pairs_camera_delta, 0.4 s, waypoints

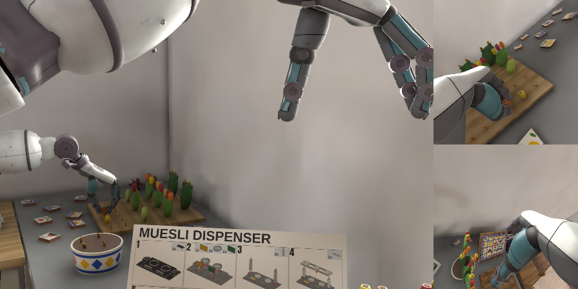R 152 -46 553, 9 98 18, 96 -3 -29, 119, tips 21 -14 152, 30 130 154, 6 130 155. L -395 222 1701, -1 98 21, -97 5 -25, 10, tips 22 -42 153, 33 -73 154, 9 -71 154. Camera 629, 1 -98 -21

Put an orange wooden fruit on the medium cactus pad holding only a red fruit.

R: position x=+0 y=+0 z=+0 thumb thumb_x=+0 thumb_y=+0 thumb_z=+0 index index_x=+0 index_y=+0 index_z=+0 middle middle_x=+0 middle_y=+0 middle_z=+0 | L: position x=+41 y=-75 z=+9 rotation rx=+0.4 ry=+3.4 rz=+1.5 grip=-10 thumb thumb_x=+0 thumb_y=-4 thumb_z=-1 index index_x=+0 index_y=+3 index_z=+0 middle middle_x=+0 middle_y=+3 middle_z=-2
